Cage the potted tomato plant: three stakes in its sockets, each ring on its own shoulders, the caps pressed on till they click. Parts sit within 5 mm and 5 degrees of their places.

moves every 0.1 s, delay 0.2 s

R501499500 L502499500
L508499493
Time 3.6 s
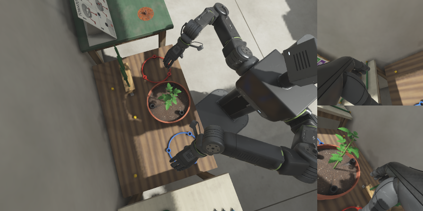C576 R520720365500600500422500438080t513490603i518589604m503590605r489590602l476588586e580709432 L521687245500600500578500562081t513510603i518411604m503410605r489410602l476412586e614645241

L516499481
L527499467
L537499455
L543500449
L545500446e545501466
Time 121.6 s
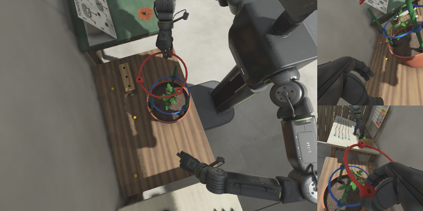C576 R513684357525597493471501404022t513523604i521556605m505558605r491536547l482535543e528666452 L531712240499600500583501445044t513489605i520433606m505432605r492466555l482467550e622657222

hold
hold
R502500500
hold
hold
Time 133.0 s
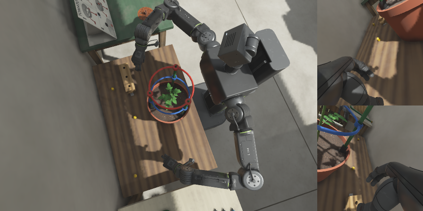C576 R472740371500600500461500408043t512511604i520567605m506568605r491534556l482533550e515722453 L514778235499600500584501445044t513489605i520433606m505432605r492466555l482467550e606724218

hold
L491501495500495500500t500497500i500504500m500503500
L481501490500490500500t500495500i500505500m500505500
L469500485500484500500t500499500i500501500m500500501
L462500481500480500500t500494499i500503499m500502499r500500499l500500499
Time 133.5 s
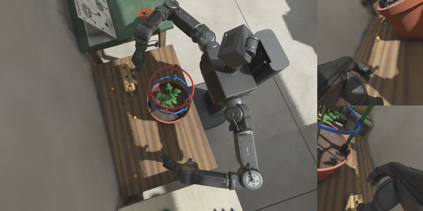C576 R472741371500600500461500408043t512511604i520567605m506568605r491534556l482533550e515723453 L513779235499600500585501447041t513487605i520435606m505434605r492466555l482467550e605725218

L458500479499477500500t500498500i500501500m500502500r501500500l501500500
L456500478499476500500t500495499i500504499m500503499r500500499
L456500478499475500500t501489498i500506499m500506499r500500498l500500498
L455499477499475500500t500501500i500499500m500500501r499500500l500501500e460513506
L455499477499475500500m500499501r500500501l500500501
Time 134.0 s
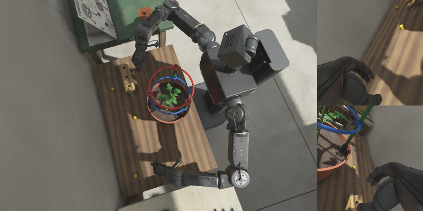C576 R472741371500600500461500408043t512511604i520567605m506568605r491534556l482533550e515723453 L497779227500600501596500473031t513482604i520439605m505438605r492466555l483467550e594733219

L455499477499475501500
L455499477499475501500m500499500
L455500477499475501500
L455500477499476501500
L456503478498476501500
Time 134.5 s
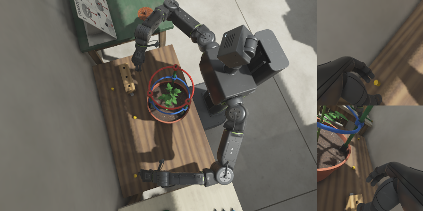C576 R472741371500600500461500408043t512511604i520567605m506568605r491534556l482533550e515723453 L479779217501600501600499507033t513483604i520437605m505438605r492466555l482467550e578738222

L458514479498477501500
L463528481498479500500
L474545487499485500500
L486555493
L495556497
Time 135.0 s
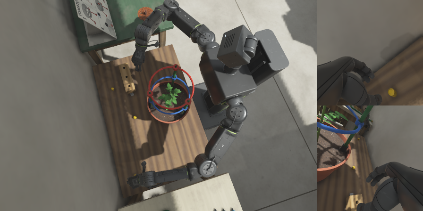C576 R472741371500600500461500408043t512511604i520567605m506568605r491534556l482533550e515723453 L462785208501600501593499538034t513483604i520437605m505437605r492466555l482467550e558740231

L500548499
L501532500
hold
hold
hold
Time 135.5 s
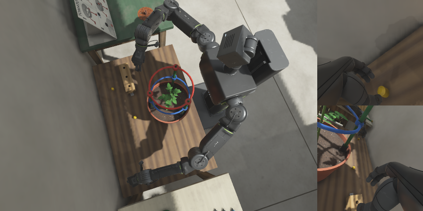C576 R472741371500600500461500408043t512511604i520567605m506568605r491534556l482533550e515723453 L459804207501600501591499542034t513483604i520437605m505437605r492466555l482467550e550746239

hold
hold
L502507501
L502513501499499501500t500498500i500502500m500503500
L503518501t500495500i500504500m500505500
L503518501i500504500m500505500
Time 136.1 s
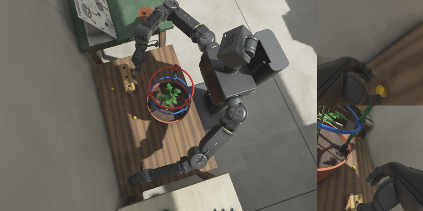C576 R472741371500600500461500408043t512511604i520567605m506568605r491534556l482533550e515723453 L459805207500600500591500542034t513483604i520437605m505437605r492466555l482467550e550747240

L502512501t500496500i500504500m500505500
Lt500497500i500504500m500505500
L501502501t500497500i500504500m500505500
Lt500497500i500504500m500505500
Lt500497500i500504500m500506500
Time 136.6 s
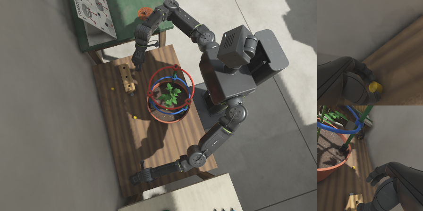C576 R472741371500600500461500408043t512511604i520567605m506568605r491534556l482533550e515723453 L459811207500600500590501543021t513478604i520444605m505445605r492466555l482467550e549749242

Lt499501500i500504500m500500499
Li500504500
Lm500499499
R494504499500502500500t500505500i499496500m500495500 L501491500t501492498i500502499m500505499l500500499
R482511496500505500500i499497500m500497500 L501477500t502487497i499503499m500507499r500500497l500500498
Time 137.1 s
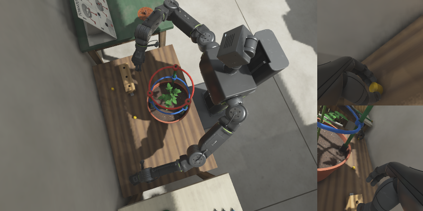C576 R472741371500600500461500408043t512511604i520567605m506568605r491534556l482533550e515723453 L459811208500600500590501543018t512478605i520449605m505447605r492466555l482467550e549749242

R467521494500510500500t500502500 L501459500t501490498i499502499m500505499e510484483
R455529491500513500500t500502500i500499500m500499500 L501444500t501490498i499504499m499506498l501500498
R447534490500516501500t501508499i500496500m500495499r500500499l500500499 L502434501t500489497i499505498m499507497r500500498l501500498
R443536489500517501500t500501500i500499500m500499500r500499500l500500501 L502429502500501500500t501487497i499506498m499508497r500500498
R441537489501518501500t500507499i500496499m500496499r500500499l500500499 L505428505500503500500t501485495i499507497m500508496r500500498l500500498
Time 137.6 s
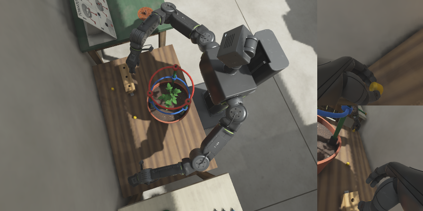C576 R461748369501600500452500413036t513515604i520564605m506564605r491534556l482533550e511726450 L459798207499600499590501543015t513476604i520448605m505449606r492466553l482467548e552746238

R441538489501518501500t500497500i500501500m500501500r500500501l500500501e477514467 L508428510501505500500t501483495m500509496r500500498l500500498
R441538489501518501500 L514431516501508499500i499507498r500500498
R441538489500518502500t500496501 L519434523501511499500t501483494r500500498l500500498
R441538489500517502500 L524437529500514499500r500499498
R442539489500517502500r500500499 L527440534500516500500e521477484
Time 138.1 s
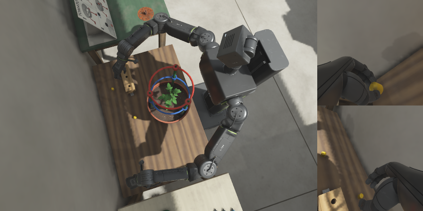C576 R437763365502600500432501427032t513517604i520562605m506562605r492534556l482533550e502732437 L462771211499600499593501538014t513475604i520449605m505449605r492467549l482467545e557736230

R447543490500516502500 L528442536500517499500e522468484
R454550491501514502500 L529443537501517499500e522461485
R466558494501511502500 L529444537501517499500t500484495i499508497r499499499l500499499e519460488
R479564497 L530444538501517499500
R490563499e501517478 L530444538501517499500e516459494
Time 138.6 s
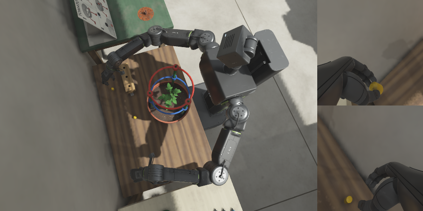C576 R415781360502600500418501443034t513516605i520563605m506563605r492534555l482533550e495738419 L472747224499600498598501517014t514475604i520449605m505449605r492466548l482467544e566726224

R497556500e503522479 L530444538501518499500e515457496
R500541501500501502500 L529443537501518499500e514454499
R501524501 L529443537501517499500e513459501
L529443537501517499500e510459504
L529444538501517499500e509460506
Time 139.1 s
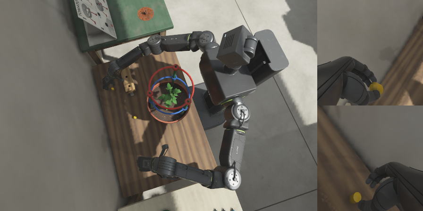C576 R411802360501600500415501447034t513516605i520563605m506563605r492534555l482533550e494745409 L483725239499600499600501493014t513476604i520449605m505449605r491465547l482466543e574710221

L529443538501518499500e509459508
L529443538500518499500i499507498m499510495r500499500l500499500e509460510
L530444539500518500500e509460512
L532447541500518500500e511459514
L534452544501518500500e514460515
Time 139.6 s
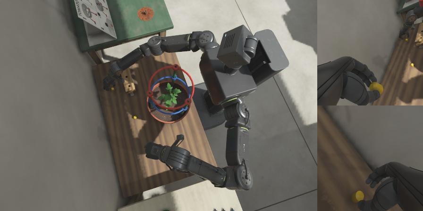C576 R411804360500600500415500447034t513516605i520563605m506563605r492534555l482533550e495747408 L494703254500600499595500470014t513476604i520449605m505449605r491464547l482465543e579694223

L537460548501518499500e516462516
L540469552501518499500e516469514
L542479555500518499500e514479510
L543488557500518500500e510486507
L544494557500518500500e507491505
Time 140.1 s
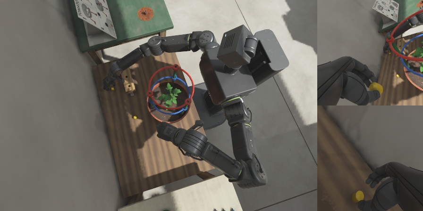C576 R411804360500600500415500447034t513516605i520563605m506563605r492534555l482533550e495747408 L508686272500600499585500448013t513476604i520450605m504450605r491464547l482465543e585679228

L545498558501518499500e504492505
L545501558501518499500
L542506554501517499500
L536513546501515499500
L526515533501512499500
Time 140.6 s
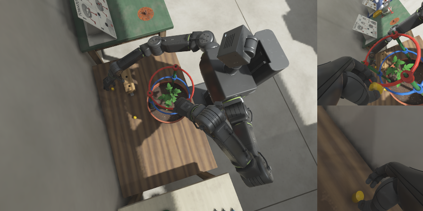C576 R411804360500600500415500447034t513516605i520563605m506563605r492534555l482533550e495747408 L525684295499600499570500429013t513476604i520450605m504450605r491464547l482465543e588674231

L515511519
hold
hold
hold
hold
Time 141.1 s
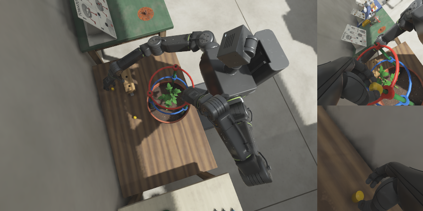C576 R411804360500600500415500447034t513516605i520563605m506563605r492534555l482533550e495747408 L533689305500600499561499421013t513476604i520450605m504450605r491464547l482465543e587673231

L502508501t501480493i498508496m500511494
L502516501t502475490i497511495m500514493
L502521501t502474490
L502521500t502473489i498512496m499515493
L502519500
L502516500m500515492
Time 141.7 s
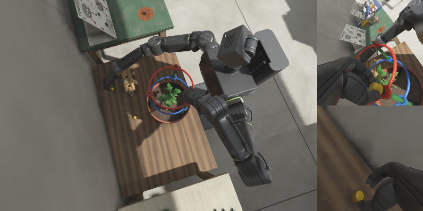C576 R411804360500600500415500447034t513516605i520563605m506563605r492534555l482533550e495747408 L533693306500600500561500420013t513476604i519450604m505450605r491464547l482465543e587675230

L502512501i498513495
R501500500 L501510500i498514495m504513493
L500505500t503474489i498513495m504510495
L500500499
L500495500
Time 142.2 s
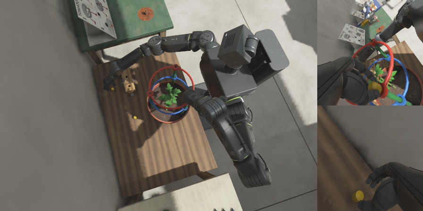C576 R411804360500600500415500447034t513516605i520563605m506563605r492534555l482533550e495747408 L534697306499600500561501420010t513474604i520449605m500453603r491464547l482465543e588677229

L501492500
L502492500
Lm501513493
hold
hold
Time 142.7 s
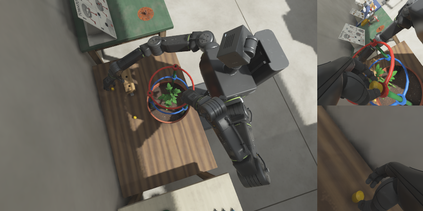C576 R411804360500600500415500447034t513516605i520563605m506563605r492534555l482533550e495747408 L533695306500600500561500420012t515474604i521448605m503451605r491464547l482465543e587676229

hold
L501501501
L501504501t500480493i497511496m500510495
Lt500493498i499504499m500504498
L501504500t500501500i500499500m500499500
Lt500501500i500499500m501498500
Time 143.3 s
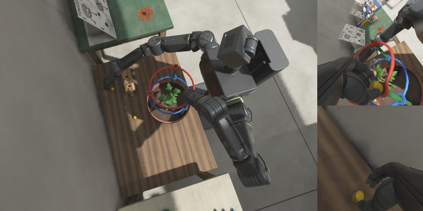C576 R411804360500600500415500447034t513516605i520563605m506563605r492534555l482533550e495747408 L534695306500600500561500420012t515474604i521448605m504451605r491464547l482465543e587676229

Lt500502500i500498500m500498500
Lt500502500i500498500m500498500
Lt499505500i500495500m500493500r500501501l500500501
Lt498507500i499493500m501490500r500501504l500500502
Lt498505500r500501503l501502504
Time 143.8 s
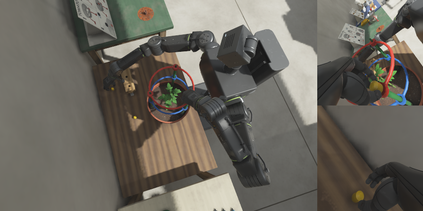C576 R411804360500600500415500447034t513516605i520563605m506563605r492534555l482533550e495747408 L534696306500600500561500420019t515477604i521445606m503448605r491464547l481465543e587677229

Lm501496500r500501505l500501502
Lm501499500r500501504l501501504
Lt499500500r500501504
Lr500500502l501501502
Lr500500501l500500501
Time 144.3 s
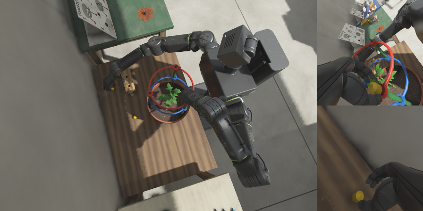C576 R411804360500600500415500447034t513516605i520563605m506563605r492534555l482533550e495747408 L534696306500600500561500420032t513483604i520438606m505439605r492466553l482467548e587677229

R501504500 Lr500500501l500500501
R501511500t500501500 Ll500500501
R502516500t500505500i500495500m500496500
R502518500t500505500
R502515500t500505500i500495500m500496500
Rt500505500i500495500m500496500
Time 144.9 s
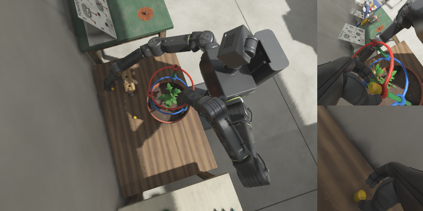C576 R411807360500600500415500447031t513518605i520562605m506562605r492534555l482533550e495748406 L534696306500600500561500420032t513483604i520438606m505439605r492466556l482467550e587677229

Rt500504500i500495500m500496500
R501500501t500504500i500495500m500496500
Rt500504500i500495500m500496500
Rt499500500i500495500m500501500
Rt500505498i500498499m500499499
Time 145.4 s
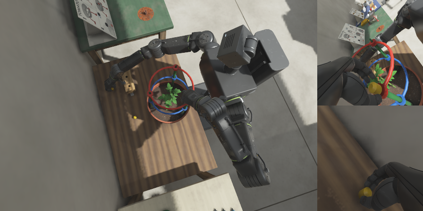C576 R411811360500600500415500447017t513524605i520553605m506555605r492534555l482533550e495749405 L534696306500600500561500420032t513483604i520438606m505439605r492466556l482467550e587677229

Rt501512496i499496498m499495498r500500498l500500498
R501496500t502515495i499496498 L500496500
R501482500t502512496i499495498r500500497l501500498 L500484499e501493504
R501465500t501511497i499494498m500494498l501501498 L497473494500498501500e501491506
R501447500r500500498 L488473478500495501500e502496502
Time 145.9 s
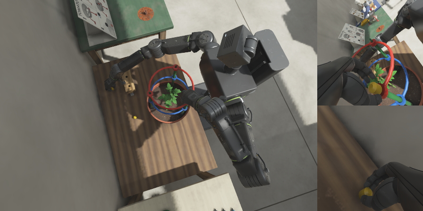C576 R411811360500600500415500447014t513527604i520552605m505555605r492534554l482533549e495749405 L534696306500600500561500420032t513483604i520438606m505439605r492466556l482467550e587677229

R501435501t501511497r500500498l500500498 L478479462500491501500e502505496
R502429500t501514496i499493498m500493498r500500498l500500498 L470489448500488500500e502511493
R504426499t501515495i499492498m500492497r500500498 L466497442500487500500e502514492
R510426499500499499500t501516495r500500498l500500498 L465504440500487500500e501515491
R516426500500497499500i499491497m500491496r500501498 L466511441500487500500e500516491
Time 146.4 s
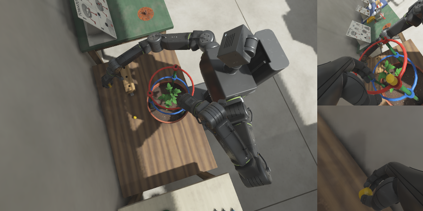C576 R411792360499600500415500447013t513527604i520552605m505554605r492534551l482534546e494742412 L527687296500600500567500425032t513483604i520438606m505439605r492466556l482467550e588676229

R524428499500496499500l500501498 L468522445499487500500
R530431498500495499500 L471533449499488500500
R535433497500495499500e503474520 L475544456499489501500
R538434497500494500500t502517494i498493497r500501499e503465521 L479550463499491501500
R539435497500494499500e503458519 L484549471499493501500
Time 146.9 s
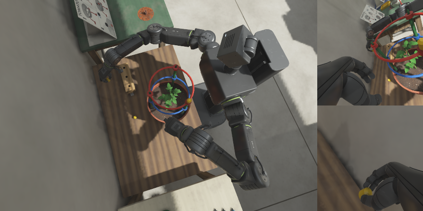C576 R418763359500600500417500444013t513527604i521551605m506554605r492535548l482535543e493732420 L514693273500600501579500438032t513483604i520438606m505439605r492466556l482467550e588683225

R540436497500494499500e505452518 L488541479e504515494
R540436497500494499500e507450516 L493526488e502510496
R540436497500494499500e509449513
R539435498500494499500e511448510 L500505499500499500500
R539435498500494499500e514448508
